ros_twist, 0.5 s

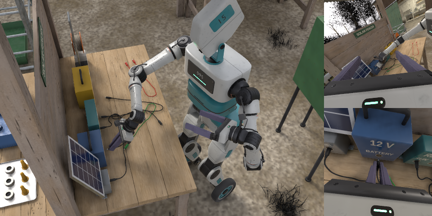R 648 -97 58, 55 -21 -81, -36 -93 0, 11. L 377 235 424, 38 -92 -11, -89 -33 -32, 128. Base. Camera 1057 928 1592, -39 -54 -75, -81 59 0

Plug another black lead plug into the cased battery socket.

right_twist: {linear: {x: 0.007, y: -0.002, z: -0.002}, angular: {x: 0.00, y: 0.00, z: 0.00}}
right_gripper: {position: 0.000}
left_twist: {linear: {x: 0.000, y: 0.000, z: 0.000}, angular: {x: 0.00, y: 0.00, z: 0.00}}
left_gripper: {position: 0.128}
cmd_vel: {linear: {x: 0.000, y: 0.000}, angular: {z: 0.000}}
